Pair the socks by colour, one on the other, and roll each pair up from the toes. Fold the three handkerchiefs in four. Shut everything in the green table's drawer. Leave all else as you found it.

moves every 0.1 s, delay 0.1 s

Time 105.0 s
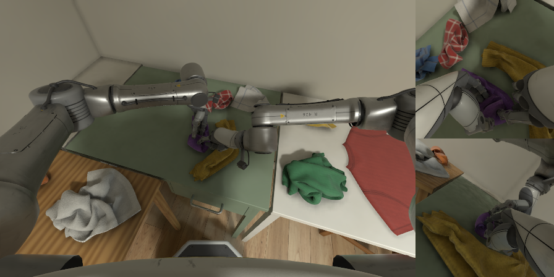C553 R507648348480597514421476556000t527586602i531619631m505543570r489541564e615567317 L490641362480580443473440425044t514479634i525419635m506419635r488419632e414574329 E500553

L498499495
Ri500499501 L499499497
Li501500500
hold
Ri499499500
Lt500498500i500502500m500501500r500502500
L500500500t501495500i500505500m500505500r500505500
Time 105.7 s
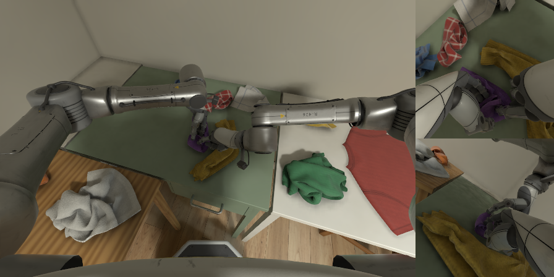C553 R507648348480597514421476556000t527586602i531618631m505543570r489541564e615567317 L489641361480580443473440425043t514479634i525420635m506419635r488419632e413574329 E500553

R500499499 L500501501r500505500
R500498499 L500502501t501496500i500505500m500505500r500506500
R501498499i500500499 L500502501t501496500i500505500m500505500r500506500
R501498498 L500501501i500505500m500504500r500506500
R501498498 L500501501t501496500i500505500m500505500r500506500
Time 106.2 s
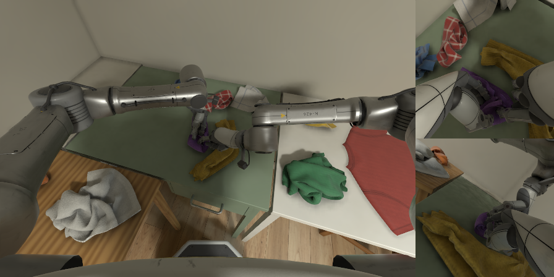C553 R508648348480597514421476556000t527586602i531618631m505543570r489541564e616567317 L489642362480580443473440425028t515472634i525428635m506428635r488429632e414575329 E500553

R501497498 L500501500t501496500i500505500m500504500r500506500
R502495497i500500501 L500502500t501496500i500505500m500504500r500506500
R503494496 L500502501t501496500i499505500m500505500r500506500
R503493495 L500502501t501496500i499505500r500506500
R504492495 L500501501t501496500i500505500m500505500r500506500
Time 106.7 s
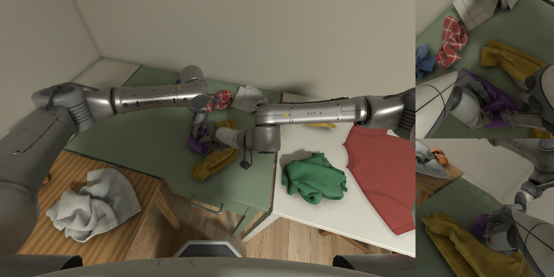C553 R509646346480597514421476556000t527586602i531619631m505543570r489541564e617565316 L490643363480580443473440425015t516467634i525436636m506435635r488439632e415575329 E500553

R504490494 L500501501t501496500i500505500m500505500r500506500
R505489493 L500501501t501496500i500505500m500505500r500506500
R506488493 L499502501t501496500i500506500m500505500r500506499
R506487492 L499502501t501495500i500506500m500505500
R505487492 L500501501t501495500i500506499m500505500
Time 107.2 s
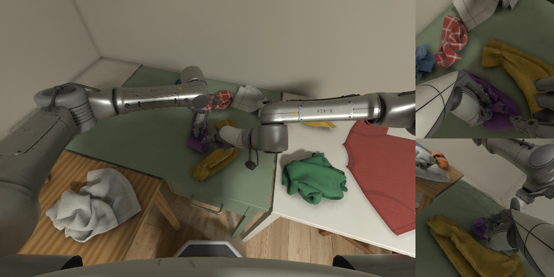C553 R512640343480597514421476556000t527586602i531619631m505543570r489541564e621561314 L490644364480580443473440425003t516462635i525443636m506442635r488448631e416576329 E500553

R503492494 Lt501494500i500506498m500505500
R501497497 Lt501493500m500506500
L499500499t501490497i498505498m500503498
Lt503474490i496513495m499508496
Lt505461481i494521490m499512493
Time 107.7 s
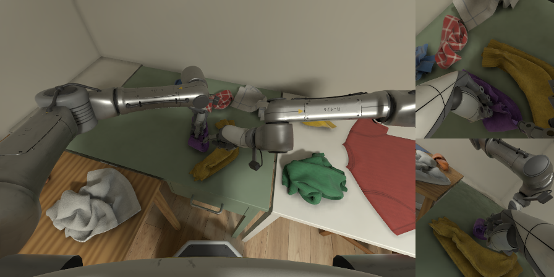C553 R513638342480597514421476556000t527586602i531619631m505543570r489541564e622560313 L490645364480580443473440425000t517460635i526446636m506446636r488449631e416576329 E500553

Lt506458478i493523488m499513493
Lt506458478
Lt506458478i493523488
Lt506459478
Lt506459478
Lt506459478
L500496500499499501500t506459478
L500492502496498502500t506459478
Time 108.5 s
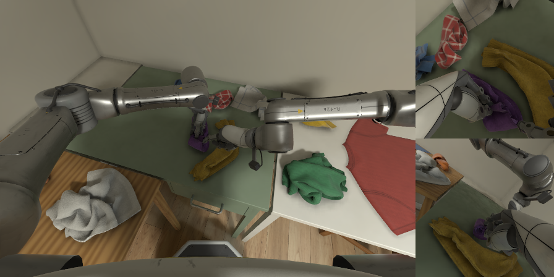C553 R513638342480597514421476556000t527586602i531619631m505543570r489541564e622560313 L490644364480579442474439425000t517458635i526447636m507447636r488449631e416576330 E500553

L501490504495498502500t506459478
L501491506494498502500t506459478
L501493507493498502500t506459478
L502494508491498503500t506459478
L502496509489497503500t506459478
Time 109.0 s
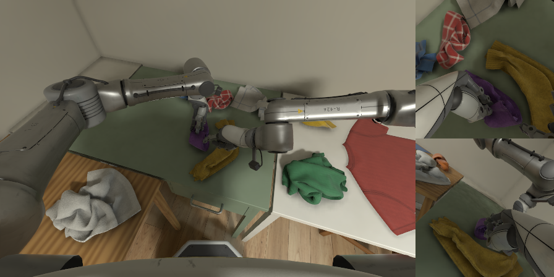C553 R513638342480597514421476556000t527586602i531619631m505543570r489541564e622560313 L491640368479570432480429433000t517458635i526447636m507447636r488449631e424573332 E500553

L502498510489497503500t506459478
L501499506493499502500t506459478
L501498501498500501500t506459478
L499498499t506459478
Lt506459478
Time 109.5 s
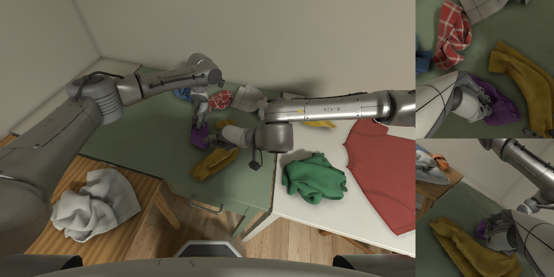C553 R513638342480597514421476556000t527586602i531619631m505543570r489541564e622560313 L492639370479562424484421441000t517458635i526447636m507447636r488449631e433572334 E500553

Lt506459478
Lt506459478
Lt506459478
R499499501500499500500 L500500500t506459478
R499500506500497500500 L500502501t506459478
R499501511500496500500 L500503502t506459478
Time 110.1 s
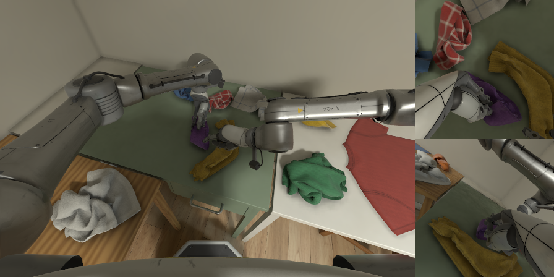C553 R513638343480597513420476555000t527586602i531619631m505543570r489541564e622558314 L492640371479562424484421440000t517458635i526447636m507447636r488449631e433572334 E500553

R500501513500495500500 L500504502t506459478
R500501513500495500500 L500503501t505460478
R499501513500496500500 L499503500t506460478
R499500513500496500500 L499503498t505459478
R499500513500495500500 L499503497t505460478
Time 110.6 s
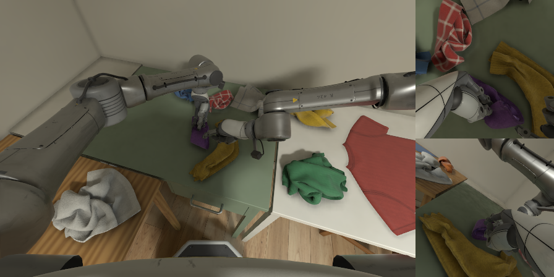C553 R513639351478597512416476548000t527586602i531619631m505543570r489541564e616549319 L492642372479562424484421440000t517458635i526447636m507447636r488449631e435573333 E500553

R499500510500496500500 Lt505460478
R500500505 L498500498t505460478
Lt505460478
Lt505460478
R499499499 Lt505460478
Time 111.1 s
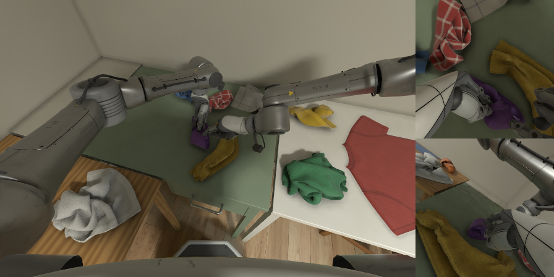C553 R513639354478597511414475545000t527586602i531619631m505543570r489541564e613544321 L492643371479562424484421440000t517458635i526447635m507447636r488449631e435573333 E500553

Lt505460478
Lt505460478
Lt505460478
L499499498t505460478
Lt505460478
Lt505460478
Lt505460478
Lt505460478
Lt505460478
Lt505460478
Lt505460478
Lt505460478
Lt505460478
R499499498 L499499497t505460478
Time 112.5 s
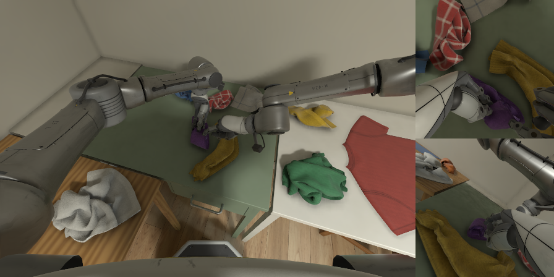C553 R513640354478597511414476545000t527586602i531619631m505543570r489541564e613544321 L492643371479562424484421440000t517458635i526447635m507447636r488449631e434573333 E500553

R498499496 L498499494t505460478
R498499495 L497500492t505460478
R499498494 L497500491t505460478
R499499494 L497500491t505460478e496499500
R498499494 L497500491t505460478
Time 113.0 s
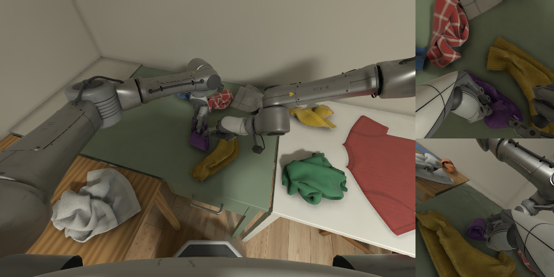C553 R513639352478597511414476545000t527586602i531619631m505543570r489541564e614546321 L491643368479562424484421440000t517458635i526447635m507447636r488449631e431574333 E500553

R498499495 L497500491t505460478
R498498495 L497500491t505460478
R499499495 L498500492t505460478
Lt505460478
L499499498t505460478
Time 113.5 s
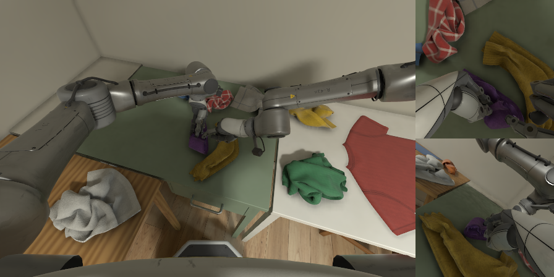C553 R513639350478597511414476545000t527586602i531619631m505543570r489541564e615547320 L490644364479562424484421440000t517458635i526447635m507447636r488449631e427574332 E500553

R499499499 Lt505460478
Lt505460478
Lt505460478
Lt505460478
Lt505460478
Lt505460478
Lt505460478
Lt505460478
Lt505460478
R499500499 Lt505460478
R498506502 Lt505460478
R497513505 Lt505460478
R497515506 Lt505460478
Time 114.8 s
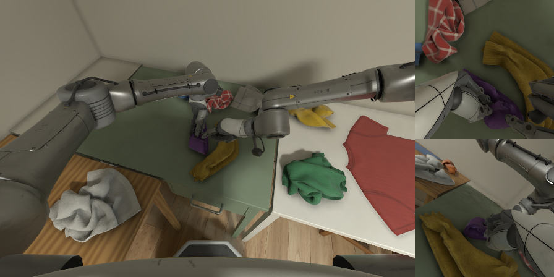C553 R512641351478597511414476545000t527586602i531619631m505543570r489541564e613549321 L490644364479562424484421440000t517458635i526447635m507447636r488449631e427574332 E500553

R498514504 Lt505460478
R499513502 Lt505460478
R499512500 Lt505460478
R499510500 Lt505460478
R499509500 Lt505460478
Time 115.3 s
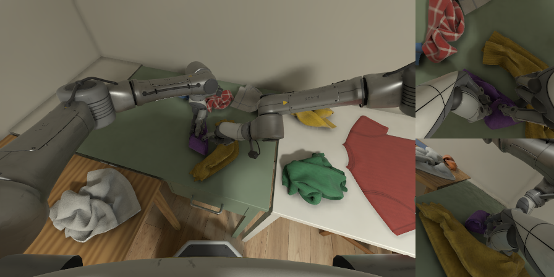C553 R512648353478597511414475545000t527586602i531619631m505543570r489541564e612554322 L490644364479562424484421440000t517458635i526447635m507447636r488449631e427574332 E500553

Ri500499500 Lt505460478
R500502499500500499500 Lt505460478
Ri500497501 Lt505460478
Ri500496501 Lt505460478
Lt505460478
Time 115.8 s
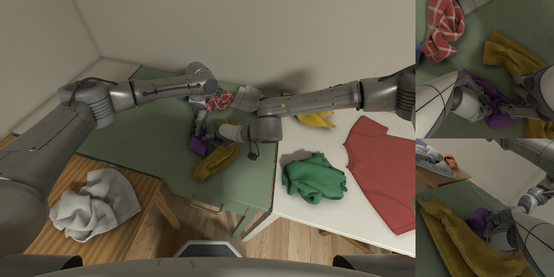C553 R512650353478597511414475544000t527586602i531621630m505543570r489541564e611555322 L490644364479562424484421440000t517458635i526447636m507447636r488449631e427574332 E500553

Ri500495502 Lt505461479i493523488
L499497499t502475488i496510495m499501497r500491502
Ri499495502 L499496499t498505498i500485501m500484500r500477502
Ri499494502 L499495499t495529500i502469501m500463502r500469501
L499495498t494536501i500469499m500469501
L499496498t496525500i499476498m500475498r501490499
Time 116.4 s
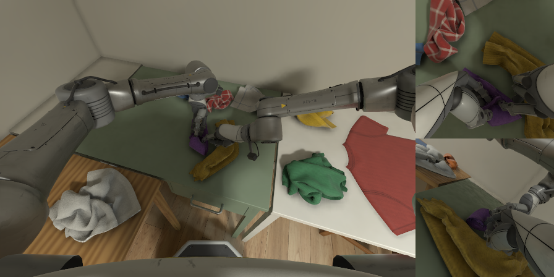C553 R512650353478597511414475545000t527586602i531617632m505543570r489541564e611555322 L490642364479562425484422440041t513480635i526423636m506424635r488418633e427573333 E500553

L499499499t499508499i498482498m500477498r500491499
Ri500499501 Li499484499m500479499
Ri501500501 Li499486499m500481500
Ri501500500 Li500487499m500482500
Li500487500m500482501
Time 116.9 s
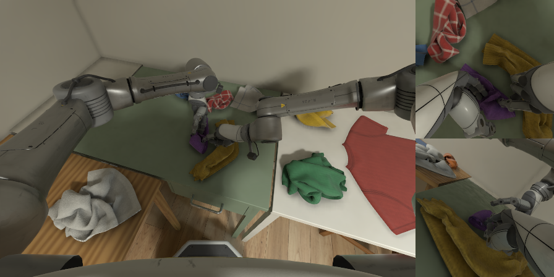C553 R512650354478597511414476545000t527586602i531617632m505543570r489541564e611555323 L490640365479563425483422440060t512488634i524412634m506413633r488410632e426573333 E500553

Ri501500500 Li501487500
Lm500482501
Li501487500m500483501
L498502500i501487501m500483502
L497496501m501483502
Ri500500499 L496491502
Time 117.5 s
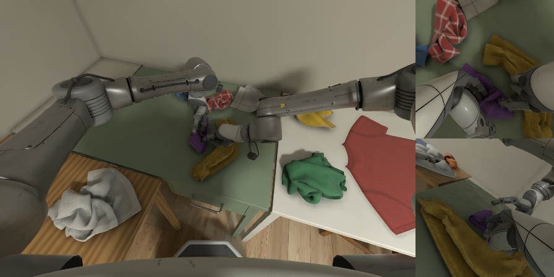C553 R512651354478597511414476545000t527586602i531618632m505543570r489541564e611555323 L490639365479563425483422440066t512488634i525407636m506406636r488409632e426572333 E500553

L495489502
L495487500503500499500i501496499m500495500
L494485498511501497500i501501500m500503500
L493485496516501495500i500508500m499512500
L491486495517501495500i499510500m499513499
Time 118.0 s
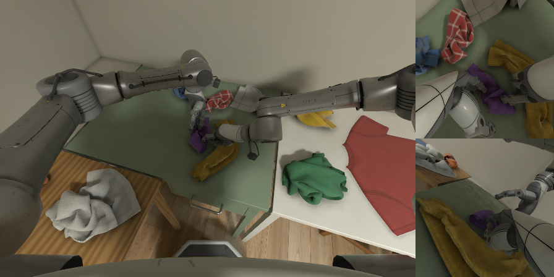C553 R512650353478597511414476545000t527586602i531619630m505543570r489541564e611555322 L487632365481573434480431430070t512488634i526403635m507401636r488409632e416569331 E500553

Ri501499501 L491488494517501495500
L491489494518501495500
L492491493518501494500m500501500e471500488
Ri500499501 L493494492517501494500
L494496491517501495500
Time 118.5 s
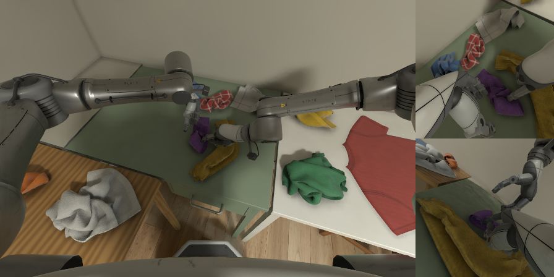C553 R512650353478597511414476545000t527586602i532619631m505543570r489541564e611555322 L484628364488592462473461412062t512488634i525410635m506410635r488409632e399568325 E500553

R500500499 L496499489517500495500
L497500488517499495500
Ri499499500 L497501488517499495500
L498503487516499495500
L499504486516499495500
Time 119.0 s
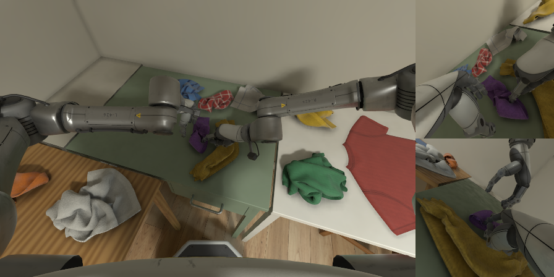C553 R512650353478597511414476545000t527586602i531618631m505543570r489541564e611555322 L482628359497600493472493404062t512488634i525410635m506410635r488409632e389576316 E500553

Ri500499500 L500505485517499495500
L501507484517499495500e492527480
L501509483517499495500e494528479
Ri500499500 L502510483517499495500
L502509486513499496500
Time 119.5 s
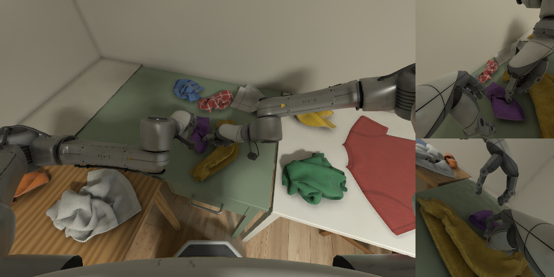C553 R512651354478597511414476545000t527586602i531618631m505543570r489541564e611555322 L483631353507597525474526407062t512488634i525410635m506410635r488409632e385591305 E500553

L501506492
L501503498502500500500
hold
hold
hold
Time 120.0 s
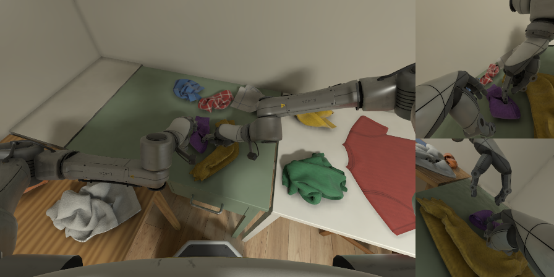C553 R512651354478597511414476545000t527586602i531618631m505543570r489541564e611555322 L484633351508595530475531408062t512488634i525410635m506410635r488409632e385595302 E500553

hold
Ri500500501
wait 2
Ri500499500 L502502501501505499500
L503505504503510499500
L503506505504512498500
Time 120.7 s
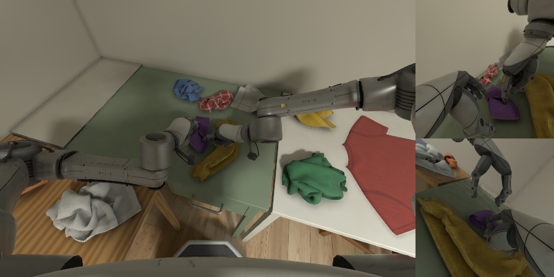C553 R512651354478597511414476545000t527586602i531619631m505543570r489541564e611555322 L485634352511594532469533411062t512488634i525410635m506410635r488409632e383594302 E500553

L503506504504512498500
R502498500 L503506503505512498500e490495493
R504496501 L503506502505512497500e490496493
R507494501 L501506502504511497500
R508492501 L501506500504511497500
